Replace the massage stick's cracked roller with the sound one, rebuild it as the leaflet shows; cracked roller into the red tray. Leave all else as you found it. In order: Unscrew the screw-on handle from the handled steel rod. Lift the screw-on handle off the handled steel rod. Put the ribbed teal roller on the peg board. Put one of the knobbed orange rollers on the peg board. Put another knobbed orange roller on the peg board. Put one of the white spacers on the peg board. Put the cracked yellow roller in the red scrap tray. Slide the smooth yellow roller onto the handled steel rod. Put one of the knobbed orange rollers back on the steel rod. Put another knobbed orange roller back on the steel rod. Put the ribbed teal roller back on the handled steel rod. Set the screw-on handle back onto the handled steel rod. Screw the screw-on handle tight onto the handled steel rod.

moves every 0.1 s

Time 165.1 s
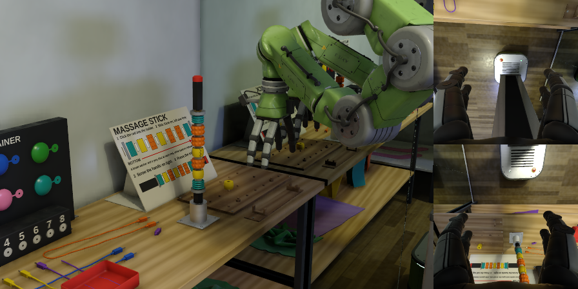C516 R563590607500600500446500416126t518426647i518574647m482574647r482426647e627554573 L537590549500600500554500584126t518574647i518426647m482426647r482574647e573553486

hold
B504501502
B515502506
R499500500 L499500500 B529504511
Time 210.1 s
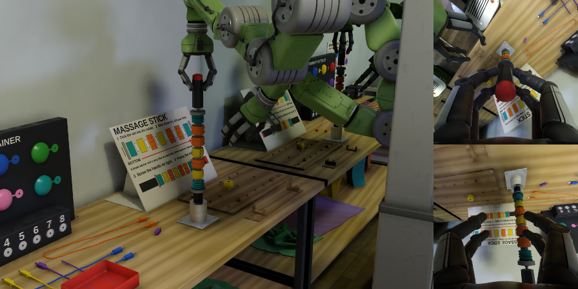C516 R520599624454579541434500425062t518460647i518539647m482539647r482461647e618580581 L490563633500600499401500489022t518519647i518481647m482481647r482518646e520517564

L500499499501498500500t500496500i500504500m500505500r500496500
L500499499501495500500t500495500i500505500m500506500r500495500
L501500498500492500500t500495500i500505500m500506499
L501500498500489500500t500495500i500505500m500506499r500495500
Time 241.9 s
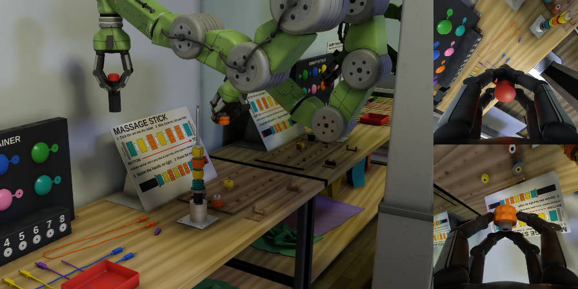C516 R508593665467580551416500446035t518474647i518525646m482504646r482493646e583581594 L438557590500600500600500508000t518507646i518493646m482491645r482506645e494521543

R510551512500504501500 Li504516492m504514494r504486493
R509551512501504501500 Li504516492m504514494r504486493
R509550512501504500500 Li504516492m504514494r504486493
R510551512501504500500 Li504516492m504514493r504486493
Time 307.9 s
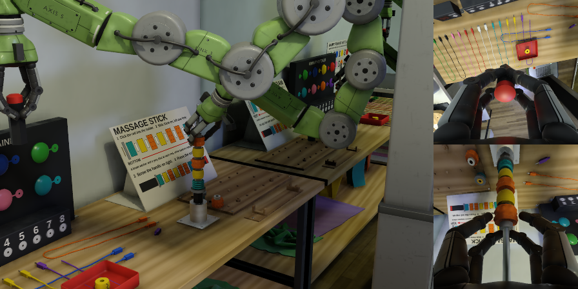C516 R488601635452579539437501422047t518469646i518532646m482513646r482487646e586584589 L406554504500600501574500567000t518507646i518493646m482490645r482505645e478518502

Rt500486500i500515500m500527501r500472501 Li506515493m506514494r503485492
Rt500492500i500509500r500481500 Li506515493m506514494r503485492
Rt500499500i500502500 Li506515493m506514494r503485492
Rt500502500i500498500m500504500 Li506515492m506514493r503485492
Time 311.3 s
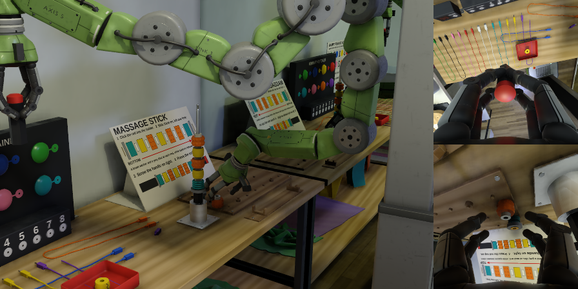C516 R508653655464579550419500441065t518460647i518541647m482540647r482460646e596587586 L406554504500600500574500567000t518507646i518493646m482491645r482505645e478518502

R497509506 Li506515493m506514494r503485492
R494514510t500505500i500495500m500495500r500505500 Li506515493m506514494r503485492
R493517511t500505500i500495500m500495500r500505500 Li506515493m506514494r503485492
R494514510t500505500i500495500m500495500r500505500 Li506515493m506514494r503485492
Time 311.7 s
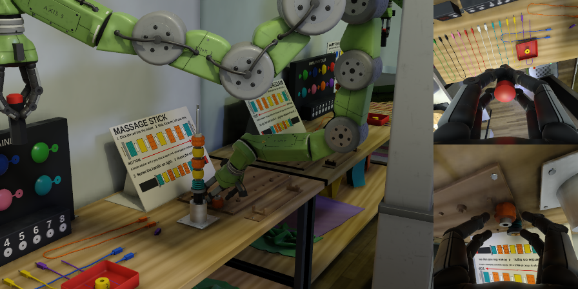C516 R505660659464579550419500441052t518467647i518534647m482534647r482466647e591587588 L406554504500600500574500567000t518507646i518493646m482490646r482505645e478518502

R497509506t500505500i500495500m500495500r500505500 Li506515493m506514494r503485492
R499503503t500505500i500495500m500495500r500505500 Li506515492m506514493r503485492
Rt500505500i500495500m500494500r500505500 Li506515492m506514493r503485492
Rt500505500i500495500m500494500r500505500 Li506515493m506514494r503485492
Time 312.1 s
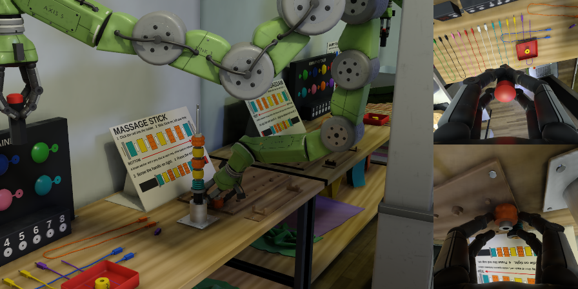C516 R504661660464579550419500441040t518473647i518529647m482527647r482472647e589587590 L406554504500600501574500567000t518507646i518493646m482491645r482505645e479518502

Rt500505500i500495500m500494500r500505500 Li506515493m506514494r503485492
R501500500t500501500i500499500m500494500r500505500 Li506515493m506514494r503485492
Rm500494500r500505500 Li506515493m506514494r503485492
Rm500494500r500505500 Li506515493m506514494r503485492
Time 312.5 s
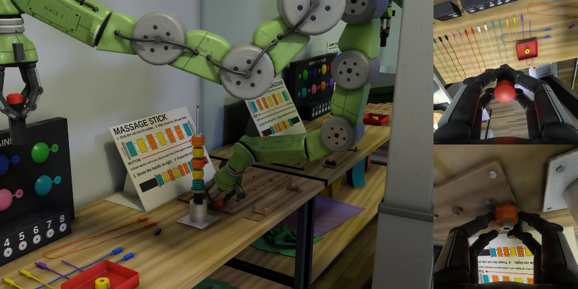C516 R504662660464579550419500441038t518474647i518528647m482520647r482478647e589587590 L406554504500600500574500567000t518507646i518493646m482490645r482505645e478518502

R500500500m500494500r500505500 Li506515493m506514494r503485492
Rm500494500r500505500 Li506515493m506514494r503485492
Rm500494500r500505500 Li506515492m506514493r503485491
R501500500m500494500r500505500 Li506515492m506514493r503485492
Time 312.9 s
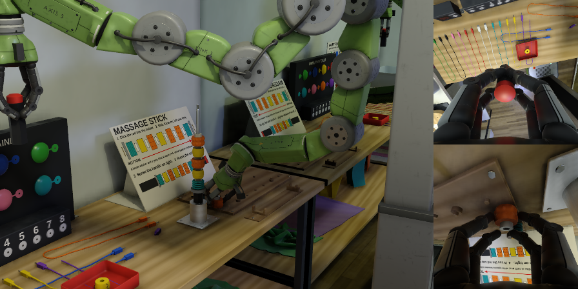C516 R504662660464579550419500441038t518474647i518528647m482513647r482484647e589587590 L406554504500600500574500567000t518507646i518493646m482491645r482505645e478518502

Rm500494500r500505500 Li506515492m506514493r503485492
Rm500494500r500505500 Li506515493m506514494r503485492
Rm500494500r500505500 Li506515493m506513494r503485492
Rr500505500 Li506515493m506513494r503485492
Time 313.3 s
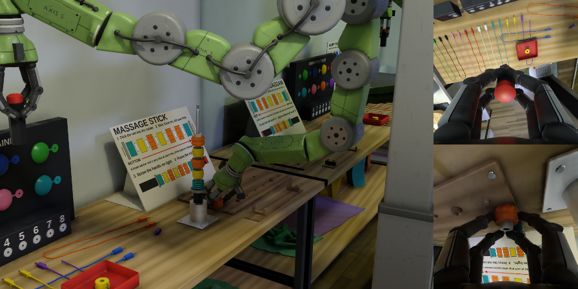C516 R504662660464579550419500441038t518474647i518528647m482506647r482490647e589587590 L406554504500600500574500567000t518507646i518493646m482491645r482505645e478518502

Rr500505500 Li506515492m506514494r503485492
Rr500505500 Li506515492m506514494r503485492
Rt500504499i500495499m500494497r500504498 Li506515492m506514494r503485492
R501498500t500507498i500490498m500489495r500508496 Li506515493m506514494r503485492
R501493500t500511497i500485496m500484492r500512493 Li506515493m506514494r503485492
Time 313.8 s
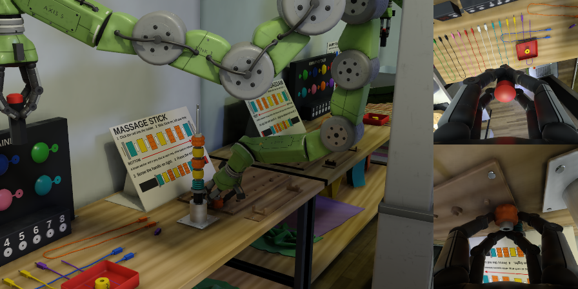C516 R504662660464579550419500441036t518475647i518527647m482505647r482492647e589587590 L406554504500600500574500567000t518507646i518493646m482491645r482505645e478518502

R501484499t500510497m500486493 Li506515493m506514494r503485492
R501473498501500501500t500510497m500486493r500513494 Li506515492m506514494r503485492
R500463497503499503500i500486496 Li506515492m506514494r503485492
R499455496505498504500 Li506515492m506514494r503485492
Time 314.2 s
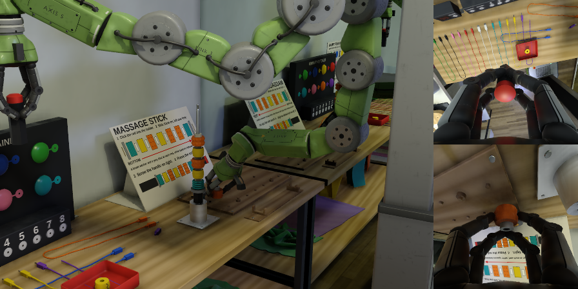C516 R503651659462577551420500440035t518476646i518527647m482504646r482493646e592587588 L406554504500600500574500567000t518507646i518493646m482491645r482505645e478518502

R499450495505499504500 Li506515493m506514494r503485492
R499448496 Li506515493m506514494r503485492
R499448498501499501500 Li506515493m506514494r503485492
R499449499 Li506515492m506514494r503485492
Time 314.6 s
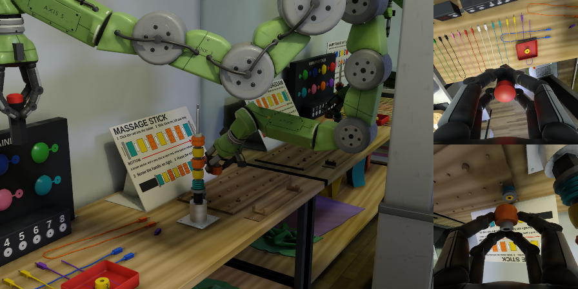C516 R502629657458573554421499439035t518475646i518526646m482504646r482493646e596586585 L406554504500600501574500567000t518507646i518493646m482491645r482505645e478518502

R500448500 Li506515492m506514494r503485492
R500447500 Li506515492m506514494r503485492
R500447500 Li506515493m506514494r503485492
R500448500 Li506515493m506514494r503485492
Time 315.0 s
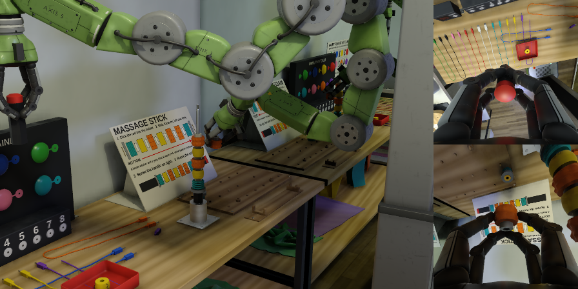C516 R502607656458573554421499439035t518475646i518526646m482504646r482493646e593585587 L406554504500600500574500567000t518507646i518493646m482491645r482505645e478518502

R500447500 Li506515493m506514494r503485492
R500447500 Li506515492m506514494r503485492
R500448499 Li506515492m506514494r503485492
R498450496 Li506515492m506514494r503485492
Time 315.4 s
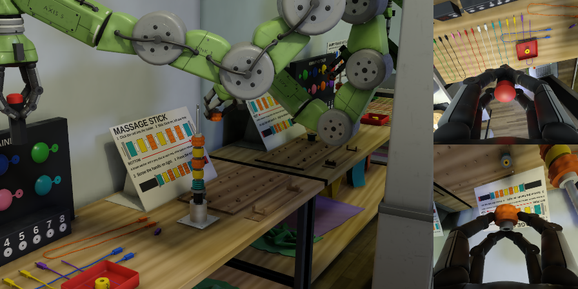C516 R502584656458573554421499439035t518475646i518526646m482504646r482493646e585582592 L406554504500600500574500567000t518507646i518493646m482491645r482505645e478518502

R496454493 Li506515493m506514494r503485492
R495465491e475490511 Li506515493m506514494r503485492
R494475491500499499500e480492508 Li506515493m506514494r503485492
R493483490499496498500e484493506 Li506515492m506514494r503485492
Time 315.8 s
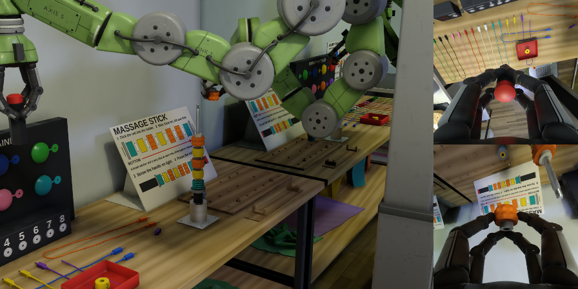C516 R499569652458573553421500438035t518475646i518526646m482504646r482493646e575578596 L406554504500600500574500567000t518507646i518493646m482491645r482505645e478518502

R493487489498493498500e486494505 Li506515492m506514494r503485492
R493492487498492498500e489495503 Li506515492m506514494r503485492
R491494484498492498500e490495501 Li506515493m506514494r503485492
R489495480498492498500e490494500 Li506515493m506514494r503485492
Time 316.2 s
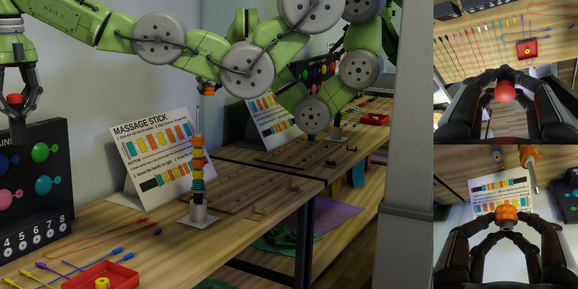C516 R495565646454576547429500430035t518475646i518526646m482504646r482493646e571576597 L406554504500600500574500567000t518507646i518493646m482491645r482505645e479518502

R487497478498492498500 Li506515493m506514494r503485492
R487502478498493498500 Li506515492m506514494r503485492
R490506481498494498500 Li506515492m506514494r503485492
R493509487 Li506515492m506514494r503485492
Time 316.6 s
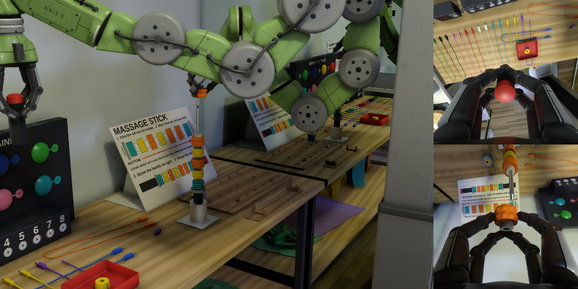C516 R489566637453578540436501423035t518475646i518526646m482504646r482493646e568574595 L406554504500600500574500567000t518507646i518493646m482491645r482505645e479518502

R497510493 Li506515493m506514494r503485492
R500506496 Li506515493m506514494r504485492
Li506515493m506514494r504485492
R502500500 Li506515492m506514493r504485492
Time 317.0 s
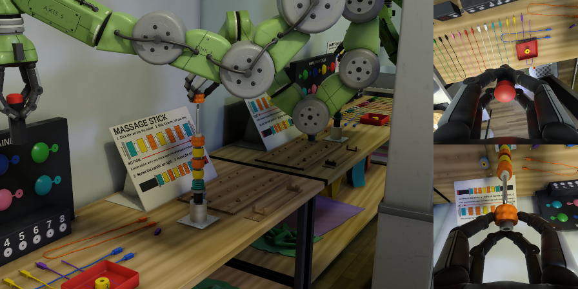C516 R488569634452579539437501422035t518475646i518526646m482504646r482493646e569575594 L406554504500600500574500567000t518507646i518493646m482491645r482505645e479518502

Li506515492m506514494r504485492
Li506515492m506514494r504485492
Li506515493m506514494r504485492
Li506515493m506514494r504485492
Li506515493m506514494r504485492
Li506515492m506514494r504485492
Li506515492m506514494r504485492
Li506515492m506514494r504485492
R502499501 Li506515492m506514493r504485492
Li506515492m506514493r504485492
Li506515493m506514494r504485492
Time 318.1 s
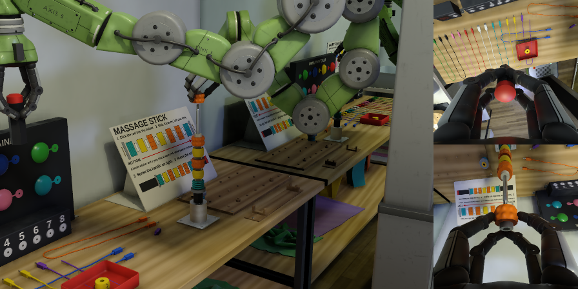C516 R488569634452579539437501422035t518475646i518526646m482504646r482493646e569575594 L406554504500600501574500567000t518507646i518493646m482491645r482505645e479518502

Li506515493m506514494r504485492
Li506515492m506514494r504485492
R502501500 Li506515492m506514494r504485492
R502504501 Li506515492m506514494r504485492
